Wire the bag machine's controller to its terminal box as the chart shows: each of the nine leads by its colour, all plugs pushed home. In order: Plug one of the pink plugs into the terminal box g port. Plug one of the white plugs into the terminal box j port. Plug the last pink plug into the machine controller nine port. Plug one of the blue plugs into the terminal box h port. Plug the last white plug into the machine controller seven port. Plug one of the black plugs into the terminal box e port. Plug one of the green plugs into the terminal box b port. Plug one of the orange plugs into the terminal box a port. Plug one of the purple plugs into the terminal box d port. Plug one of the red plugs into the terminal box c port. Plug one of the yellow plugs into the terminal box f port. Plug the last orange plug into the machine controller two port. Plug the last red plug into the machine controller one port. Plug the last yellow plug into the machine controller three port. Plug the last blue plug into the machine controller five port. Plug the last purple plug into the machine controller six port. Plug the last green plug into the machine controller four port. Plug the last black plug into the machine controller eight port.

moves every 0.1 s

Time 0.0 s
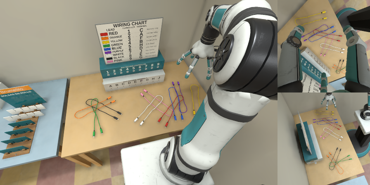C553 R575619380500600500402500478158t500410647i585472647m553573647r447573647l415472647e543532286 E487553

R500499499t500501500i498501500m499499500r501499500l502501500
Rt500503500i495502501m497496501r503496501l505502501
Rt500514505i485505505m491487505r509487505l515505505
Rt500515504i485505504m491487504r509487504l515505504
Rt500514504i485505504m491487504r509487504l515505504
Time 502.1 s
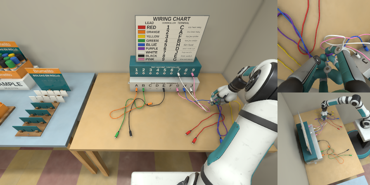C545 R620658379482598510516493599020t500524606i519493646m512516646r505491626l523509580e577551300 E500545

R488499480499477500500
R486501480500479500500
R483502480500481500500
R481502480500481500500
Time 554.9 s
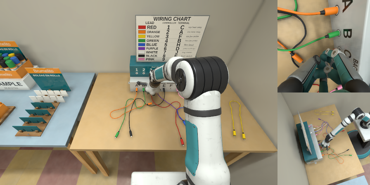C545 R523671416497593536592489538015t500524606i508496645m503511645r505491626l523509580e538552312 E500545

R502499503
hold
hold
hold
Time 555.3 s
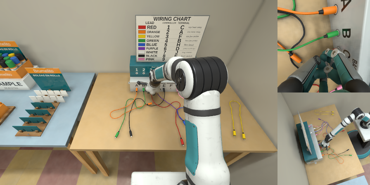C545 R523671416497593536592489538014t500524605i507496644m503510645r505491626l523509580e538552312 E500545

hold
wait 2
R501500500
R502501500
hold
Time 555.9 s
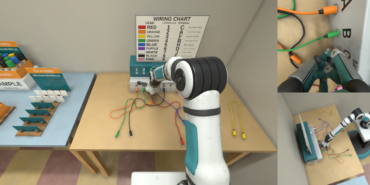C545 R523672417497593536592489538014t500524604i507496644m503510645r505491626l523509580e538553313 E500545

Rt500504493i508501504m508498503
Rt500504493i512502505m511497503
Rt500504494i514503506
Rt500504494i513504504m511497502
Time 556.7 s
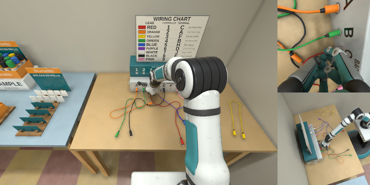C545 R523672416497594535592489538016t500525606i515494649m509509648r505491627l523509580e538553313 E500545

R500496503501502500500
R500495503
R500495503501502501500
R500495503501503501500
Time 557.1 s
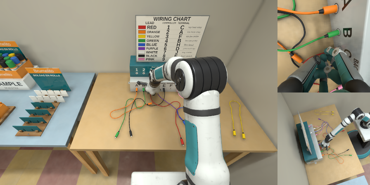C545 R523671416497594535593489536016t500524607i515494648m509509648r505491626l523509580e537552313 E500545

R500495504501503500500
R500495504501502500500
R501496503t500503493i495503498m498501499
Rt500503493i493505496m497502498
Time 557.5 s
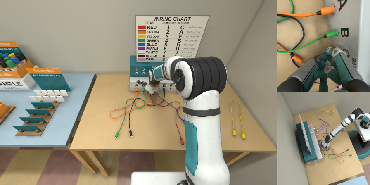C545 R523670417498594535594489533016t500524606i514494648m508509647r505491627l523509580e537552313 E500545

Ri491506495m497503498
Ri493507495
Rt500504494i496507497m503498500
Ri499506498m506495500
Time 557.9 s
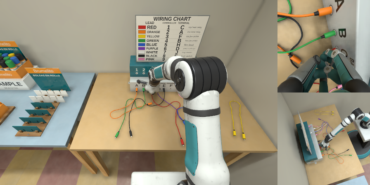C545 R523670417498593536594489533017t500524606i508497645m504514646r505491626l523509580e537552312 E500545

hold
hold
Rt500503493i506498503m504493501
Ri508497504m505488499
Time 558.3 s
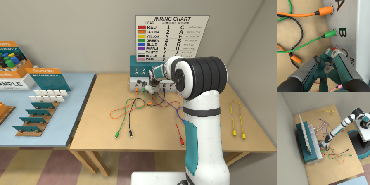C545 R523670417498593536594489533017t500524606i509497645m505513647r505491626l523509580e537552312 E500545

Rt500503493i510496505
R500499501499502500500t500504494i509499504m505490498
R499498501499503500500i507505502m505494499
R499498502498503500500i504510500m504499500
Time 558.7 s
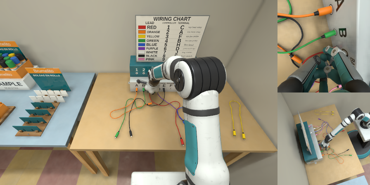C545 R523670417499594535595489531013t500524606i514490649m508505646r505491626l523509580e537553313 E500545

R499498502498503500500
R499499502498503500500
R499499503498503500500
Ri497510497m500507501
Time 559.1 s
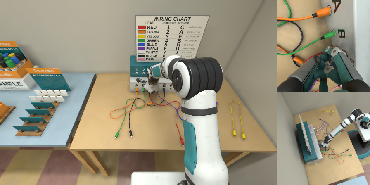C545 R522670417501595531596490527013t500524607i513491648m507506646r505491626l523509580e536554314 E500545

Ri495513496m500510501
R501498501i495513496
Ri498511497m505506502
Rt500503493i503506501m508500503
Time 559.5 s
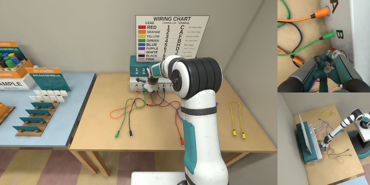C545 R522669418501595531596490527019t500524606i507503644m505516647r505491627l523509580e536554314 E500545

Rt500503493i504497503m504495501
Ri504493503m500493499
Rt500504494i504491503m497493498
Ri507487504
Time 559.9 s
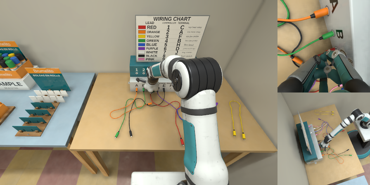C545 R522669418501595531596490527018t500524606i508499645m509514648r505491626l523509580e536554314 E500545

Rt500504494i508486504m495492496
Ri507489502m497493496
Rt500503493i507499500m505505500
Ri508503500m505505500r506493488
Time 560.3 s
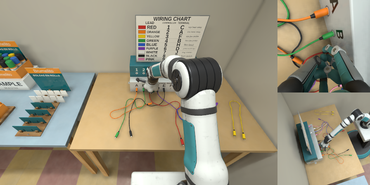C545 R522670418501595531596490527015t500524606i516487648m506509646r505491627l523509580e536554314 E500545

Ri508504500
Ri508502500m505507501
Rt500504494i505501499m505507501
Rt500504494i502501499
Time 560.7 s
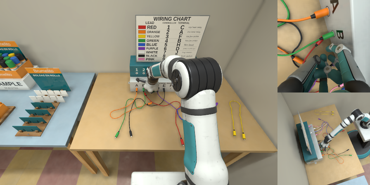C545 R522670418501595531596490527022t500524607i524491647m513518647r505491626l523509579e536554314 E500545

Rm502503500
hold
Rr507493488
hold
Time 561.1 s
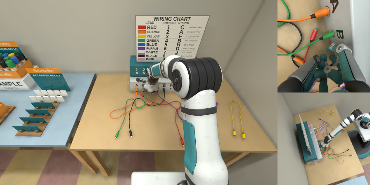C545 R522670418501595531596490527024t500524607i525491647m515521647r505491626l523509579e536554314 E500545

Rr507493488
hold
hold
R501499494501499500500
R501500490
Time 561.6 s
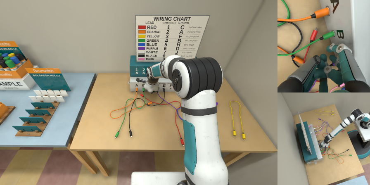C545 R522670417501595531596490527025t500524607i525491647m515521647r505491626l523509579e536553313 E500545

R502503491501499500500
R502506495
R502506500
R501503503501500501500
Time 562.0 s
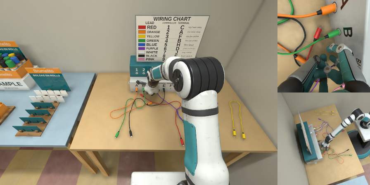C545 R522672415501595532595490528025t500524607i525491647m515521647r505491626l523509579e536553313 E500545

R501500502
hold
hold
hold
Ri494503500m496495500
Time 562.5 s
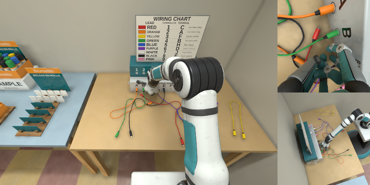C545 R522672416500594533596490528025t500524607i525491647m515521647r505491626l523509579e536553313 E500545

hold
Ri494502500m496495500
Ri494502500m496495500
Ri494502500m496495500
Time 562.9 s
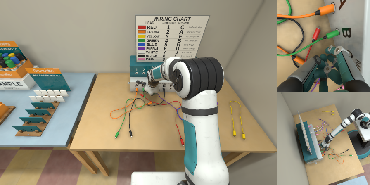C545 R522672416500594533596490528020t500524607i519494647m511516647r505491626l523509579e536553313 E500545

Ri494502500m496495500
Ri494502500m496494499
Ri494502499m496494499
Ri494502499
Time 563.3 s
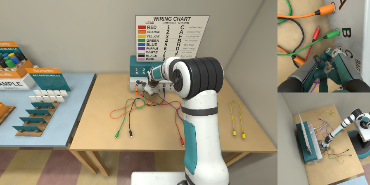C545 R522672416500594533596490528015t500524607i511496647m506509647r505491626l523509579e536553313 E500545

hold
hold
R502496492501494500500
R504493485501488500500t500503493r507493488
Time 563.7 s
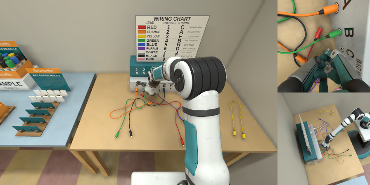C545 R523671413498594533594490534014t500524606i509496647m505509647r505491626l523509580e537552312 E500545

R504492482502484500500t500503493
R504494482502481500500
R503497485501479500500
R502499487501478501500t500504494
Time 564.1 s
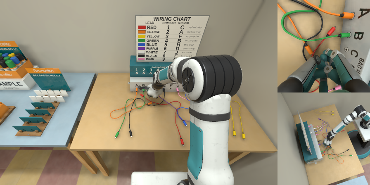C545 R523670407488593534580489559014t500524606i509496647m504509647r505491626l523509580e540548307 E500545

R502501488501478501500t500504494
R501500488501478501500
R501500490501481501500t500503493
R501500492501486500500
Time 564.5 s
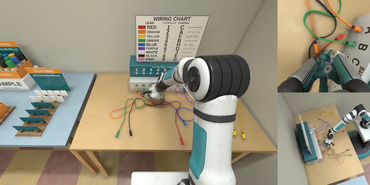C545 R523670402478593530559488580014t500524605i509496647m504509647r505491626l523509580e542547305 E500545

R501500496500492500500
R501499498
Rt500504494
Rt500504494
Ri507499501m505505501
